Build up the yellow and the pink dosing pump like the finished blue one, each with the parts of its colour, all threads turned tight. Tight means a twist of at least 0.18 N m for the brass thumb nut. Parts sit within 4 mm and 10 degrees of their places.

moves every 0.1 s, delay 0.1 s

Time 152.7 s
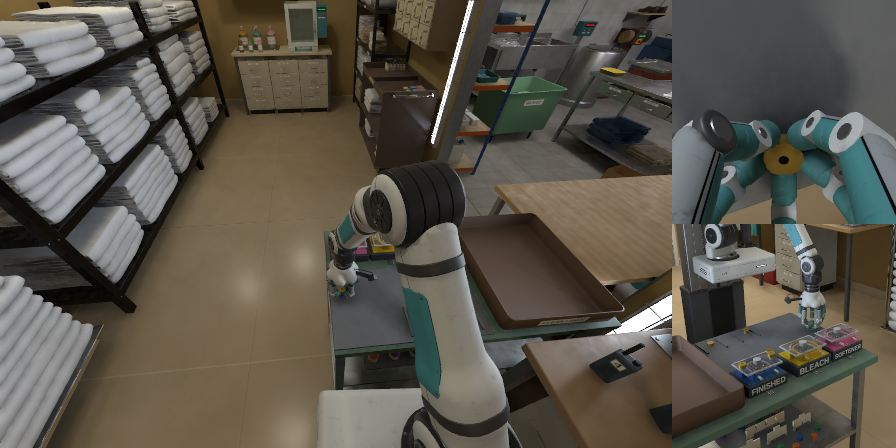C545 R507699376500600500404500471020t500482646i517495646m511515647r489515646l482494646e528554319

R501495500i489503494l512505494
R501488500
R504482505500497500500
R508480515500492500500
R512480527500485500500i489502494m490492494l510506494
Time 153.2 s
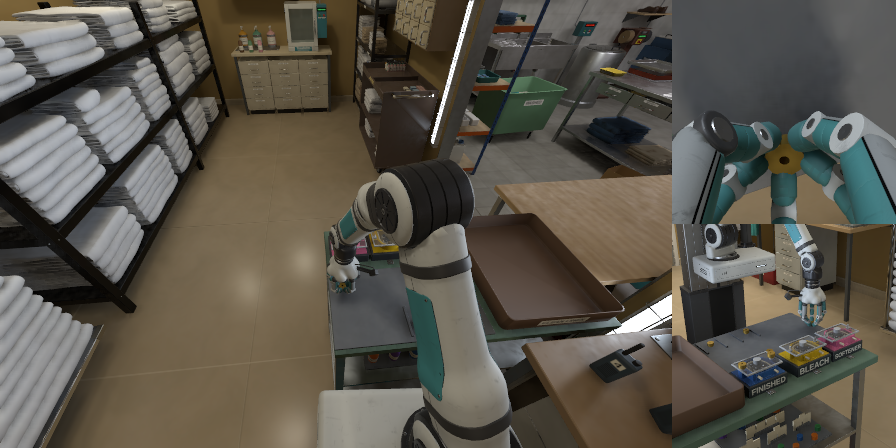C545 R508692380500600500406500466020t500483646i516496646m513513646r489515647l484493646e530552317

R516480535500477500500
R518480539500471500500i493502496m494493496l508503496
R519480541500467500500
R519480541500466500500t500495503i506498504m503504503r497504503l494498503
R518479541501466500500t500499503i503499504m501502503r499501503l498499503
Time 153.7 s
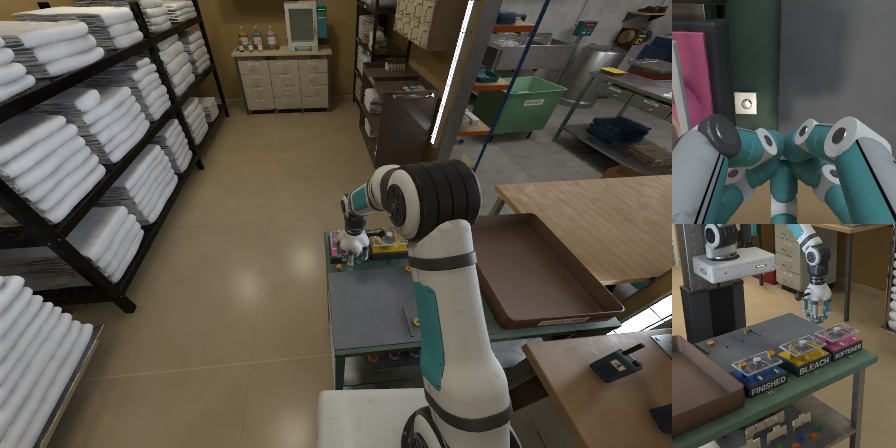C545 R517681402500600499438499421008t500488644i511496643m507509644r493509644l489496644e535556323

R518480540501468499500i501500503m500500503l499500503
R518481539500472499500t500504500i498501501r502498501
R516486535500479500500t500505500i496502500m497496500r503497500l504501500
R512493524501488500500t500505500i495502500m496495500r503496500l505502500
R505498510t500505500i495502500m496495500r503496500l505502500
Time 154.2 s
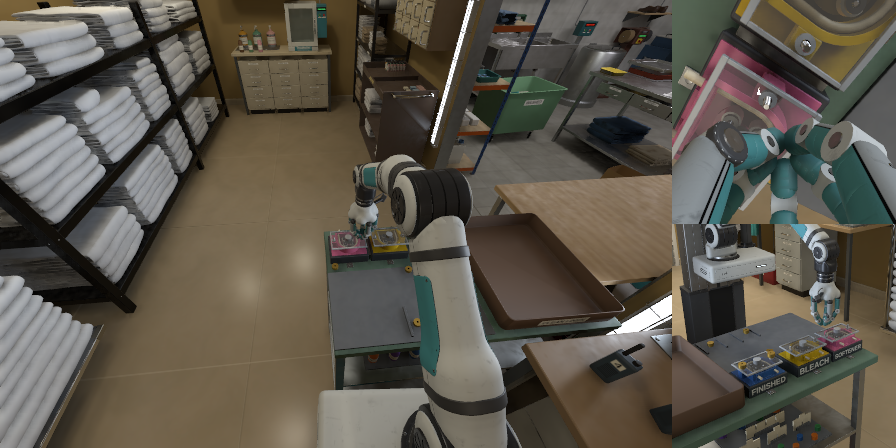C545 R525674421500600499478499403007t500489647i512496647m507510647r493509647l488496647e538564330

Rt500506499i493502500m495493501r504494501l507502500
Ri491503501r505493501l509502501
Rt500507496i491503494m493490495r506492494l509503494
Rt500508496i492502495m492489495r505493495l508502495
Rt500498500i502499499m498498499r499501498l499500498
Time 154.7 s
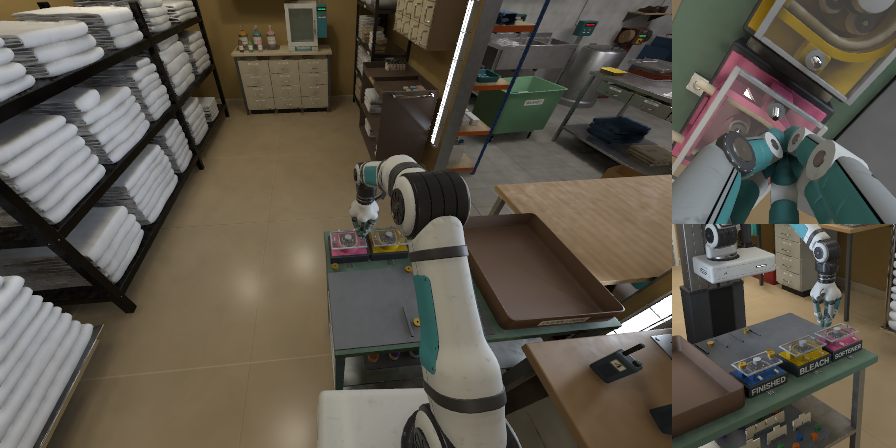C545 R525673422501600500479500402003t500491648i510497650m506508651r494508651l490497651e538565332

Rt500467507i532489506m519526506r480528505l468489505
Rt500432503i563480501m541556500r462553501l437479501
Rt500431497i565479497m545562493r461554498l435479497
Rt500459494i544486493m531543490
Rt500481494i524492492r485522492l476492492
